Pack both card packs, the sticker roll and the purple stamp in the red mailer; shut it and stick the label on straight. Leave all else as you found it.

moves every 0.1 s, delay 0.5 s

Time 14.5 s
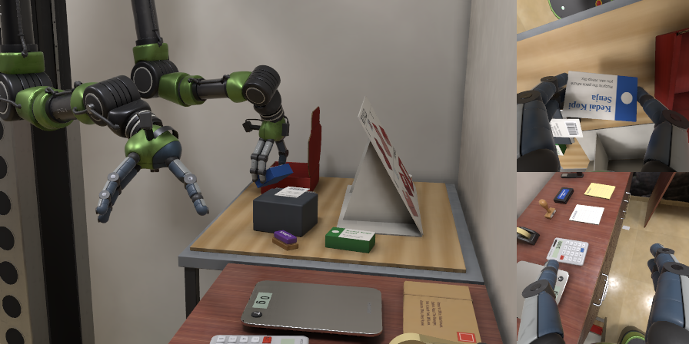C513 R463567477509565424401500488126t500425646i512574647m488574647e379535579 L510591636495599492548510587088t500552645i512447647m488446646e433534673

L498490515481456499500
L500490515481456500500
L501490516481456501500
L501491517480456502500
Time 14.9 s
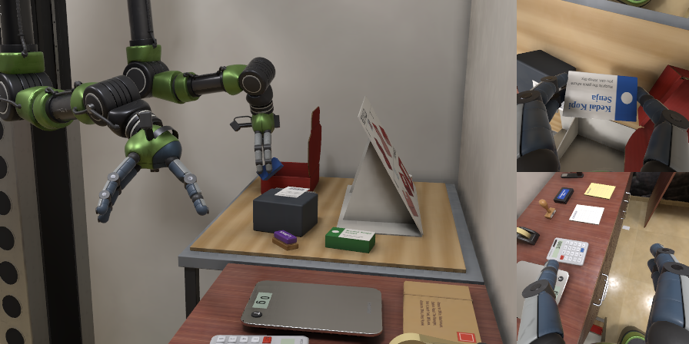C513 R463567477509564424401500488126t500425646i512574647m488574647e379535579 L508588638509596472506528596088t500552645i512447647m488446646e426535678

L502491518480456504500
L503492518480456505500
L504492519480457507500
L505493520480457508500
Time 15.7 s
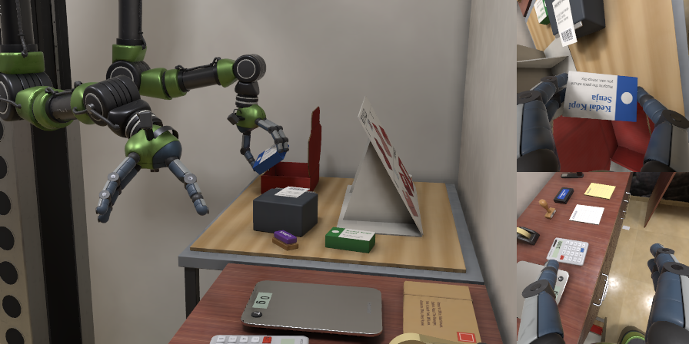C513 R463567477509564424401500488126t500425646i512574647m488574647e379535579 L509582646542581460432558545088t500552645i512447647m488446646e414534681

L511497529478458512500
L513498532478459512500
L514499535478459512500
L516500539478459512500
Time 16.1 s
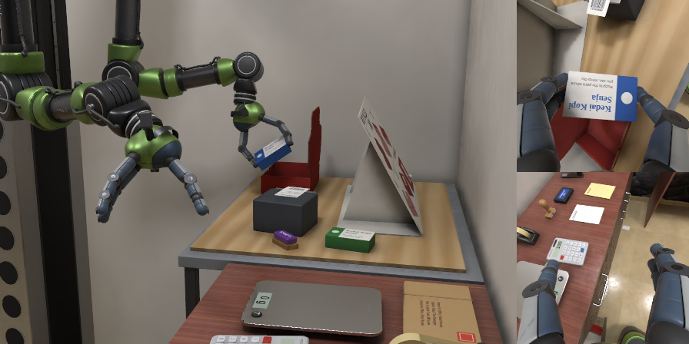C513 R463567477509564424401500488126t500425646i512574647m488574647e379535579 L512580652553577464417556498088t500552645i512447647m488446646e411534680

L517501543479458511500
L518503547479459510500
L517505545482462509500
L518507541485468507500
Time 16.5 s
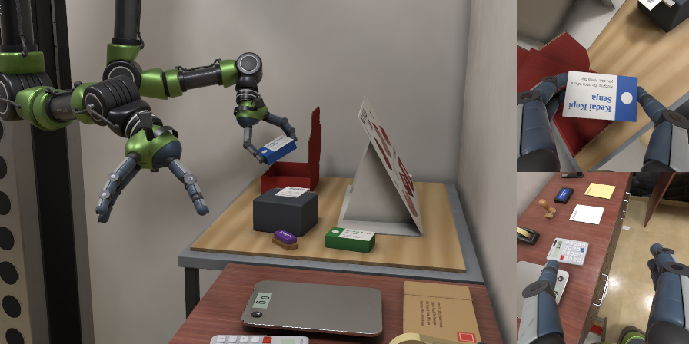C513 R463567477509564424401500488126t500425646i512574647m488574647e379535579 L515579661557577471422539451088t500552645i512447647m488446646e411534678

L524514528490477504500
L530521514494485502500
L533525503497492501500
L530523497
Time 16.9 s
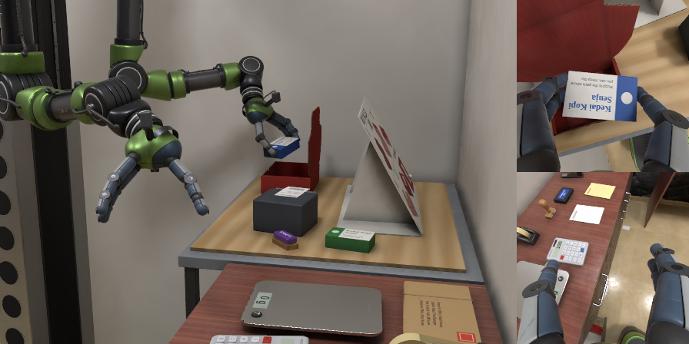C513 R463567477509564424401500488126t500425646i512574647m488574647e379535579 L521580673558579479448516416088t500552645i512447647m488446646e415534676

L521516497
hold
hold
hold
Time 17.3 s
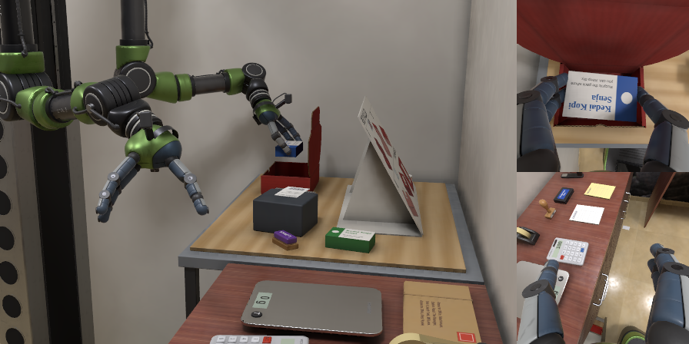C513 R463567477509564424401500488126t500425646i512574647m488574647e379535579 L528584683558580485474501403088t500552645i512447647m488446646e420535677

hold
hold
L500508500
L500516500500499500500
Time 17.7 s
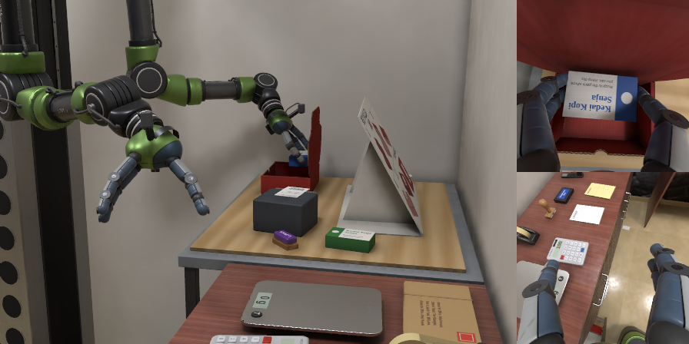C513 R463567477509564424401500488126t500425646i512574647m488574647e379535579 L536590683558580486477499403088t500552645i512447647m488446646e426535679

L500523500
L500525500
L499526500
L499525500
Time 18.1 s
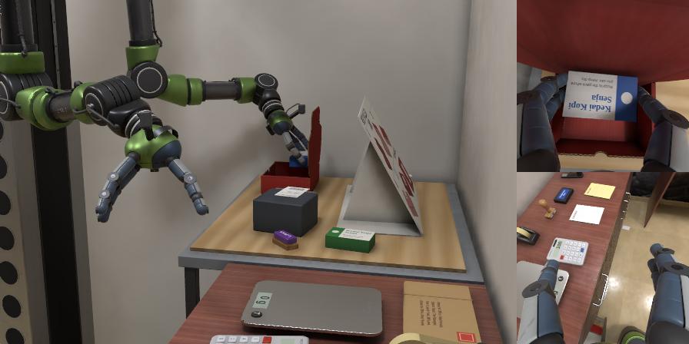C513 R463567477509564424401500488126t500425646i512574647m488574647e379535579 L536590682558580486477499403088t500552645i512447647m488446646e427535680

L499522500
L500519500
L501516499
L502514499
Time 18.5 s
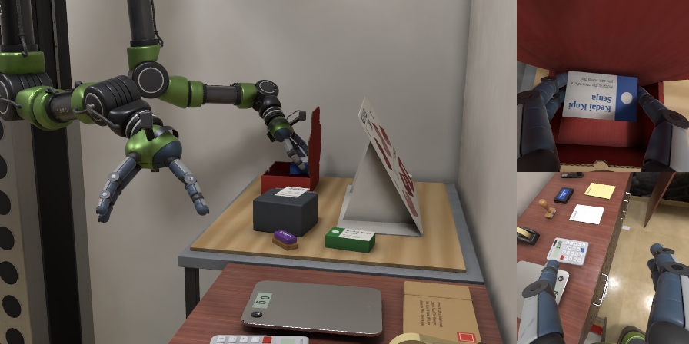C513 R463567477509564424401500488126t500425646i512574647m488574647e379535579 L537596682559580486478499402088t500552645i512447647m488446646e428535680

hold
L500505500
hold
hold
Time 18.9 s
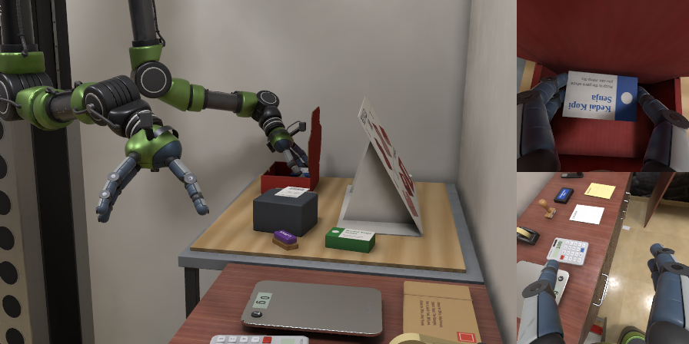C513 R463567477509564424401500488126t500425646i512574647m488574647e379535579 L537603682559580486478499402088t500552645i512447647m488446646e429535680

hold
Lt500486500i500511500m500509500
Lt500495500i500504500m500503500
Lt500501500i500499500m500499500
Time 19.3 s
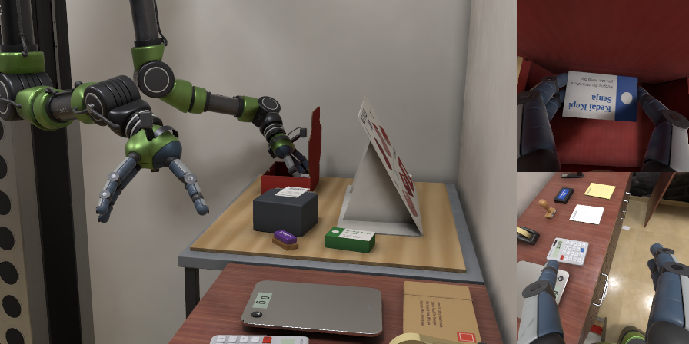C513 R463567477509564424401500488126t500425646i512574647m488574647e379535579 L537607682559580486478499402088t500552645i512447647m488446646e431535681

Lt500502500i500498500m500498500
Lt500503500i500497500m500497500
Lt500504500i500496500m500496500
Li500497500
Lt500504500i500499500m500499500
Lt500502500i500501500m500501500
L498497499505500499500
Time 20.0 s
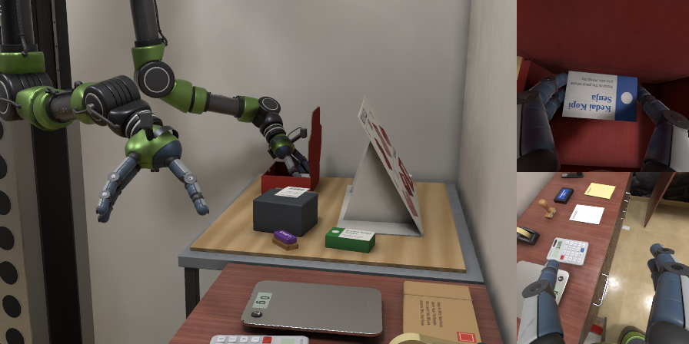C513 R463567477509564424401500488126t500425646i512574647m488574647e379535579 L537607682559580486478499402092t500554645i512445646m488445646e431535681

L497495499510500498500
L496492498515500497500
L496491497517500496500
L496490497518500495500
L496490498519500495500
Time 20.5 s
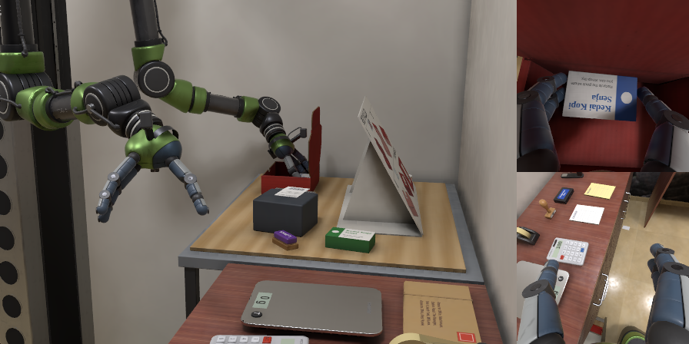C513 R463567477509564424401500488126t500425646i512574647m488574647e379535579 L537607682559580486478499402100t500559645i512442647m488442646e431535681

L496490498519500495500
L496490498519500495500
L497490500518500495500
L498491503516500496500
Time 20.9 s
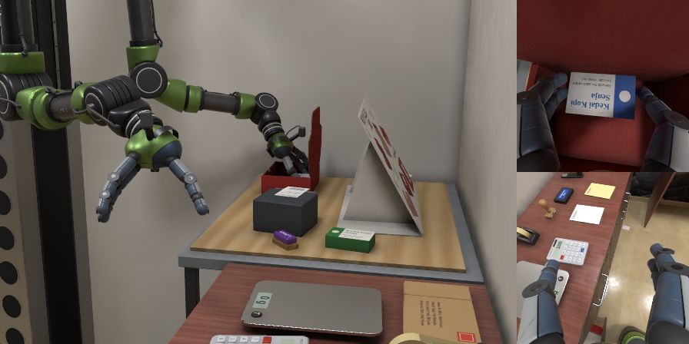C513 R463567477509564424401500488126t500425646i512574647m488574647e379535579 L537605682561579498478514403099t500559645i512442647m488442646e427535679

L499493509513500497500
L501495513510500498500
L501496512507500498500
L501496508
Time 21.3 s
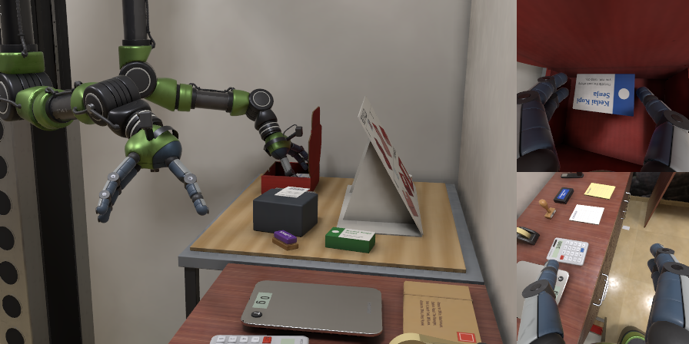C513 R463567477509564424401500488126t500425646i512574647m488574647e379535579 L536603681565575513479534408099t500559645i512442647m488442646e421535678

L500491503
L499483499
L498475497t500499501
L498469496
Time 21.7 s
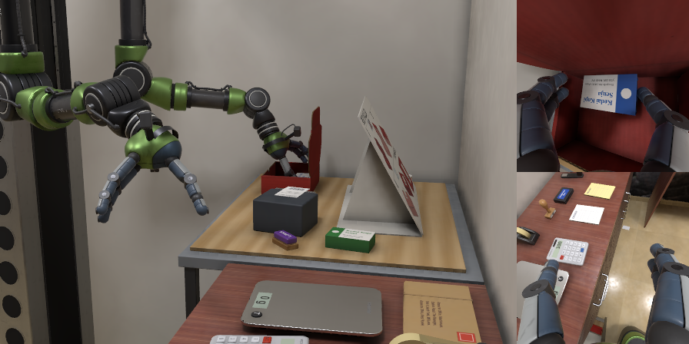C513 R463567477509564424401500488126t500425646i512574647m488574647e379535579 L536601684567570523481547414100t500559645i512442647m488442646e418535678

L498468496
L498470496
L498479497
hold
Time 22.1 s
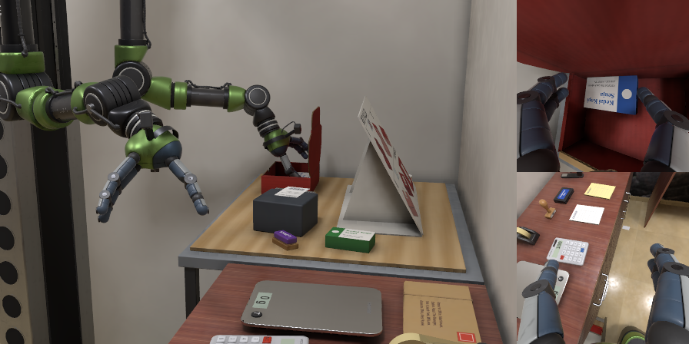C513 R463567477509564424401500488126t500425646i512574647m488574647e379535579 L536598685568569525481549415100t500559645i512442647m488442646e417535678

hold
hold
hold
hold
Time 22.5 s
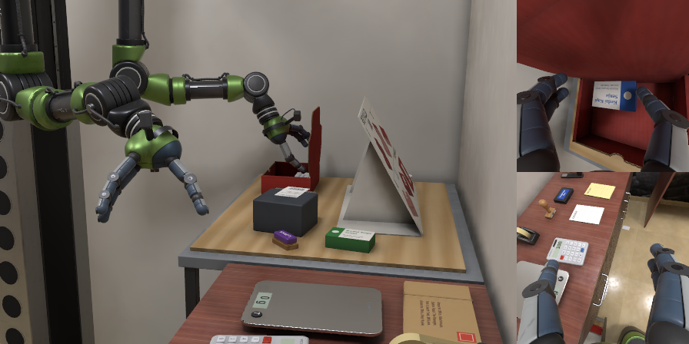C513 R463567477509564424401500488126t500425646i512574647m488574647e379535579 L536588684568569525481549415099t500558646i512442647m488442646e416535678

L495486500499497499500t500493499i500509500m500509500
L490472499499494498500t500489499i500512500m500513500
L484452498498491498500t500489500i500512500m500513500
L480437498498489497500t500487500i500512500m500513500
L482425499496489498500t500487500i500512500m500513500
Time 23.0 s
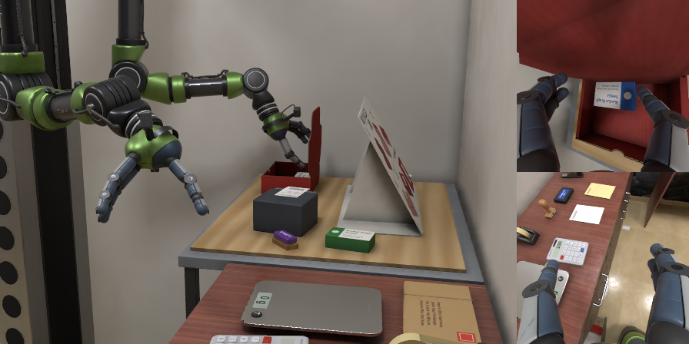C513 R463567477509564424401500488126t500425646i512574647m488574647e379535579 L536586683568569525481550415099t500558646i512442647m488442646e415535678

L488419501495491499500t500488500i500512500m500512500
L501419502497498500500t500488500i500512500m500512500
L513424503501506502500t500488500i500512500m500512500
L519437503504511502500t500488500i500512500m500512500
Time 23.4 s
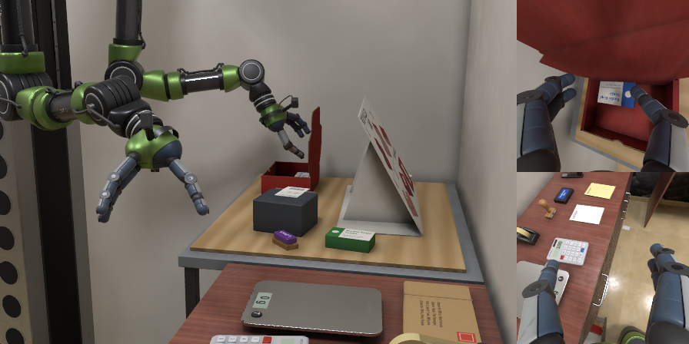C513 R463567477509564424401500488126t500425646i512574647m488574647e379535579 L533578683567569528487549414076t500548645i512454647m488455646e412534678

L518451503505513503500t500488500i500512500m500512500
L512469502t500499500i500501500m500501500
L506483502502506501500t500493498i500505499m500505499
Lt500498500i500502500m500501500
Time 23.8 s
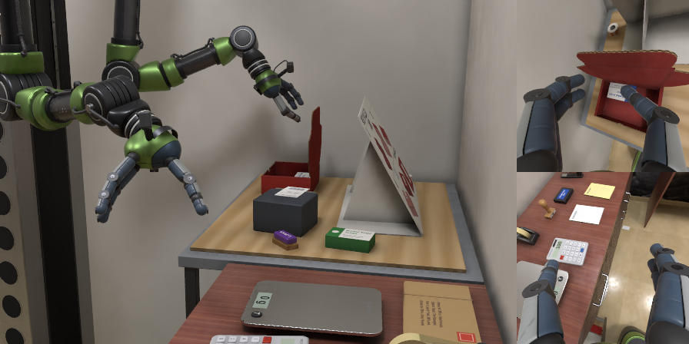C513 R462567477509564424401500488126t500425646i512574647m488574647e379535579 L530554683566569530494545411047t500533645i512468647m488469646e411534678

Lt500493498i500506499m500506499
Lt500499501i500502501m500502501
Lt500498500i500502500m500502500
Lt500493498i500506498m500505498
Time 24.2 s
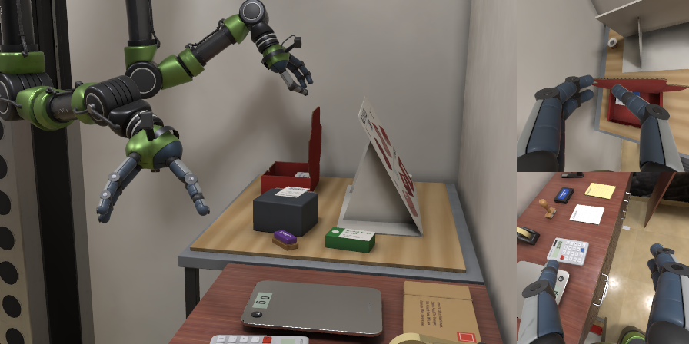C513 R463567477509564424401500488126t500425646i512574647m488574647e379535579 L536540683567569526482549414028t500523645i512478647m488479646e425535679

Lt500498499i500503499m500502499
Lt500502501i500499501m500499501 B499504497
Lt500499500i500501500m500501500 B498516488
Lt500494498i500505499m500505499 B496531477
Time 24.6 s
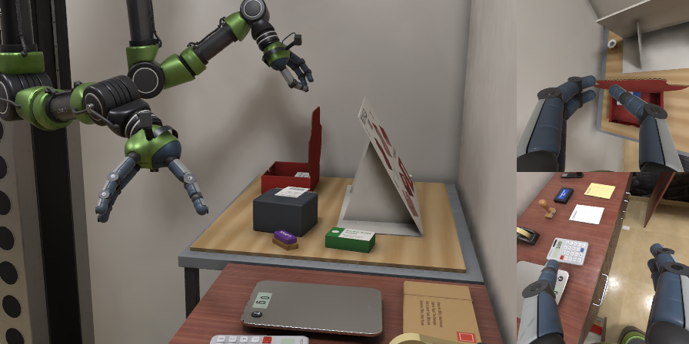C513 R463567477509564424401500488126t500425646i512574647m488574647e379535579 L536539683568569525481549415019t500518645i512482647m488482646e427535679

Lt500501501i500500501m500500501 B494544468
Lt500504502i500498501m500498501 B493550464
B494548465
B495538472
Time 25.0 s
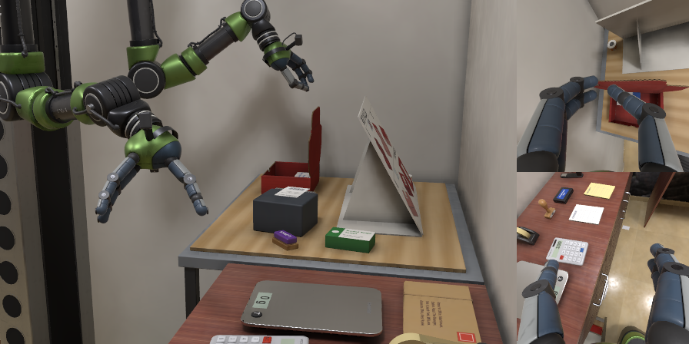C513 R462567477508565424401500489126t500425646i512574647m488574647e379535579 L536539683568569525481549415015t500516644i512484646m488484646e427535679

B497522483
hold
L495496490 B501500499
B500500499
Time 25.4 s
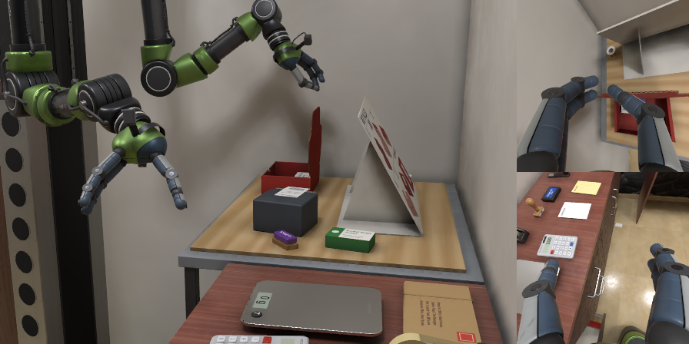C513 R452566489501564424400500498126t500425646i512574647m488574647e379535595 L545539687570569518473549417014t500516645i512485647m488485646e435535691

B500502498
B499504497
B499506497
B499507496
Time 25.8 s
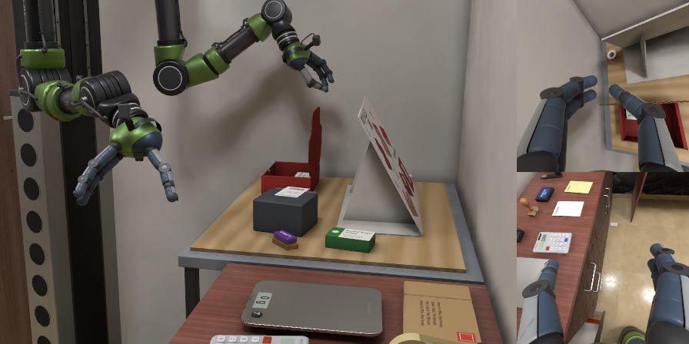C513 R449566494498564423400500502126t500425646i512574647m488574647e380535605 L550539689570570515469549418017t500517646i512484647m488484646e441535699

B499507495
B499507494
B499507494
B499508494
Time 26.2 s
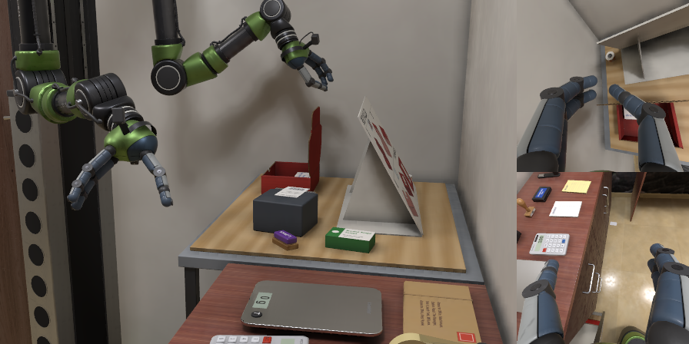C513 R447567494498565424400500503126t500425646i512574647m488574647e380535606 L550539687571569515469549419017t500517646i512484647m488484646e442535698

B498509493
B498510493
B498511493
B499511492
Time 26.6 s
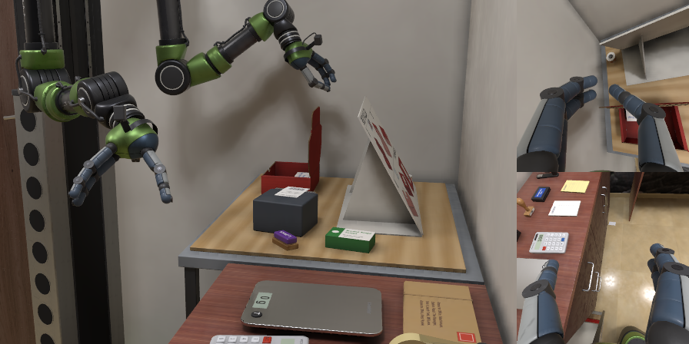C513 R447567496497564424400500504126t500425646i512574647m488574647e380535609 L552539688571569514468549419017t500517646i512484647m488484646e443535701

B499511492
B499511492
B498511492
B498511491
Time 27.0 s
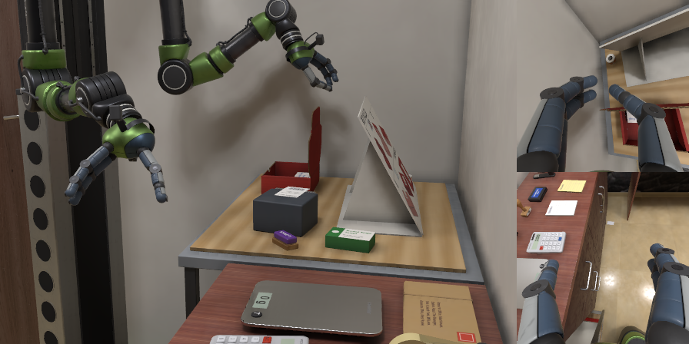C513 R445567499495564424400500506126t500425646i512574647m488574647e380535613 L553539688571569512466549420017t500517646i512484647m488484646e445535703

B498511491
B498511492
B498511492
B498511492
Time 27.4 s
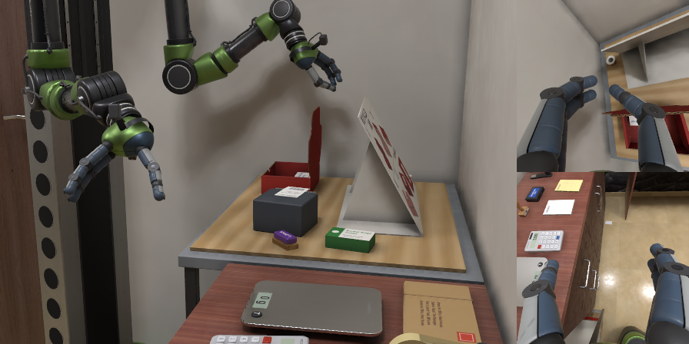C513 R443567502493565424400500508126t500425646i512574647m488574647e381535617 L556539689571569511464549420017t500517646i512484647m488484646e448535706

B499510492
B499510493
B499509493
B498509494
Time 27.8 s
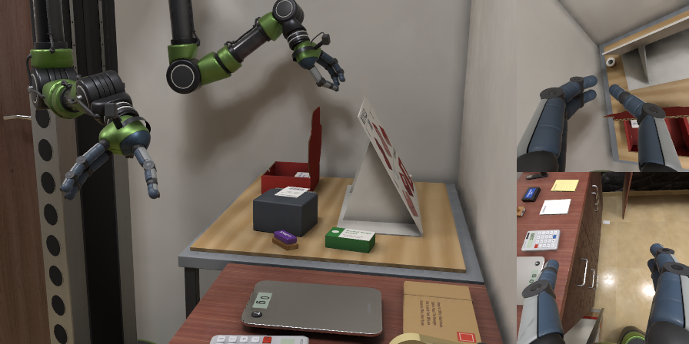C513 R441567505492564424401500511126t500425646i512574647m488574647e382535622 L558539689571569509462549421017t500517646i512484647m488484646e451535709

B499508494
B499507495
B499506495
B499505496
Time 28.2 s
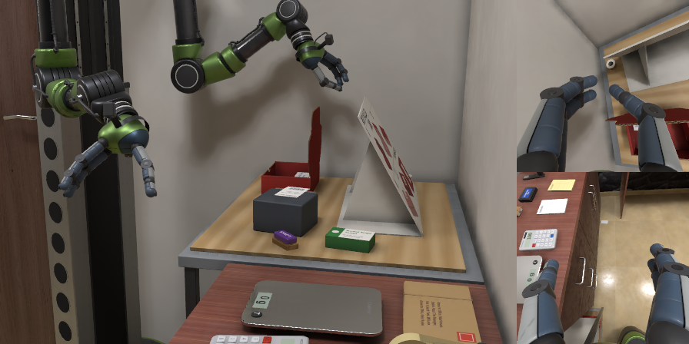C513 R439567508490564424401500513126t500425646i512574647m488574647e383535626 L561539689572569508461549422017t500517646i512484647m488484646e454535711

B499505496
B500504497
B500503498
hold
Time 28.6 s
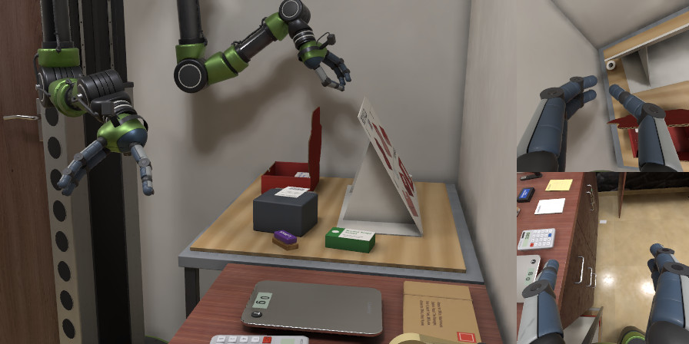C513 R438566510489564424401500515126t500425646i512574647m488574647e383535629 L562539690572569506459549423017t500517646i512484647m488484646e456535714

hold
hold
hold
hold
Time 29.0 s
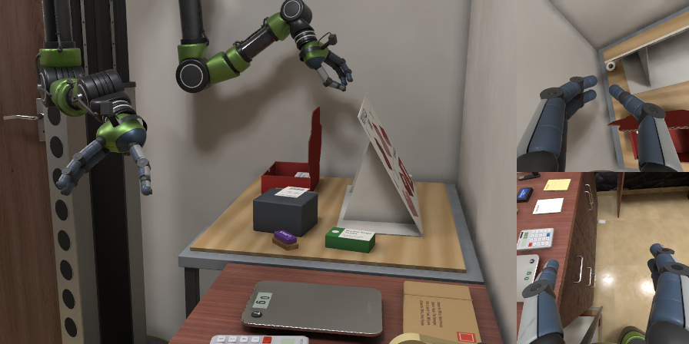C513 R437567511488564425401500516126t500425646i512574647m488574647e384535631 L563539690572569506459549423017t500517646i512484647m488484646e457535715

hold
hold
hold
hold
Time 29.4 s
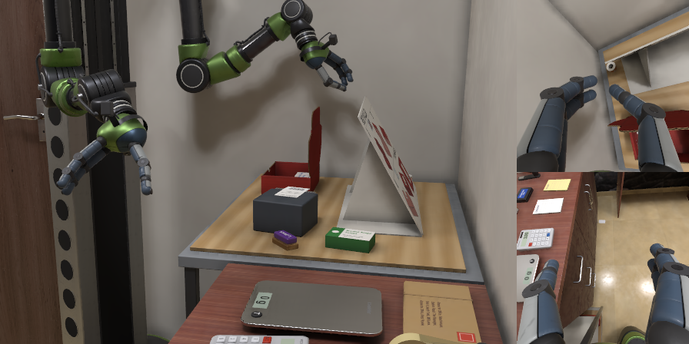C513 R437567511488564425401500516126t500425646i512574647m488574647e384535631 L563539690572569506459549423017t500517646i512484647m488484646e457535715

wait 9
L512497501497495497500
L527495501494488494500
L548495502488479490500
L563498504484471489500
L571508507479465490500
L571520510476462494500
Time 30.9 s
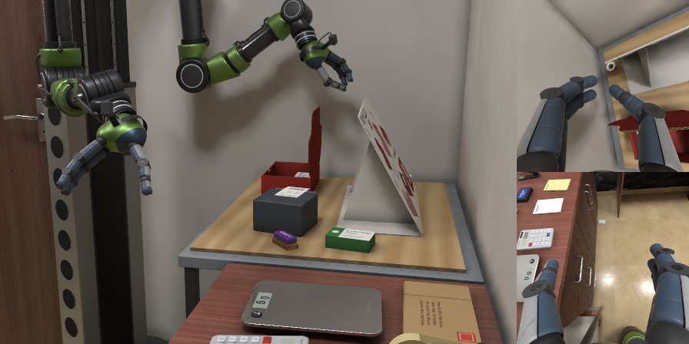C513 R437567511488564425401500516126t500425646i512574647m488574647e384535631 L563539690572569506459549423017t500517646i512484647m488484646e457535715

L565534513473461499500
L557545514471462505500
L547555513470464510500
L539561510470465514500
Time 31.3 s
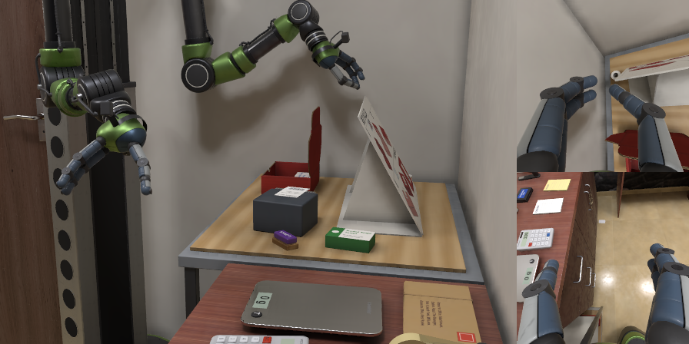C513 R437567511488564425401500516126t500425646i512574647m488574647e384535631 L575538690575565512476544413017t500517646i512484647m488484646e463535714

L529568506470467518500
L521573503471468521500
L510577502474470523500
L502575501477473524500
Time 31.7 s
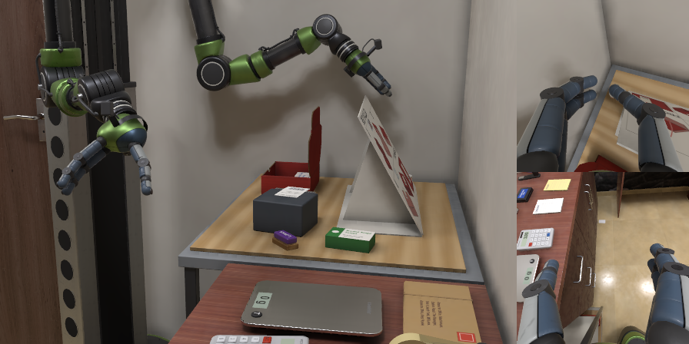C513 R437567511488564425401500516126t500425646i512574647m488574647e384535631 L596546693569568524514520403017t500518646i512484647m488484646e474533712

L496565501481478521500
L493550501486483516500
L493531500491490510500
hold
